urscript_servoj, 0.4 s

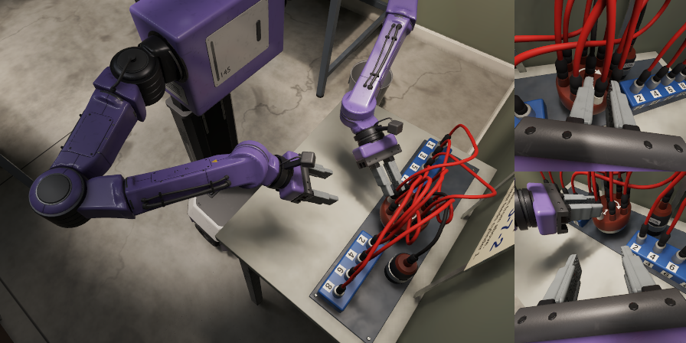R joints 81 71 91 132 51 40 16, 493 -105 182, 56 60 -57, 74 -68 1, 56. L joints 101 30 57 110 -5 57 92, 600 20 131, 84 -34 -43, -38 -93 0, 21. Torso joints 781. Base. Camera 645 -455 867, -37 34 -86, 73 69 -4
servoj([1.4102, 1.2316, 1.5888, 2.3061, 0.8846, 0.6943, 0.2789]) # right
rq_move(103) # right
servoj([1.7666, 0.5265, 0.9963, 1.9206, -0.0901, 0.9874, 1.6076]) # left
rq_move(198) # left
set_torso([0.781])
set_base([0.000, 0.000, 0.0000])

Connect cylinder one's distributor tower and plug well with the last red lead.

servoj([1.4102, 1.2315, 1.5890, 2.3078, 0.8812, 0.6958, 0.2813]) # right
servoj([1.9135, 0.7297, 0.9404, 2.2301, -0.0759, 1.0389, 1.5326]) # left
set_base([0.000, 0.000, 0.0002])
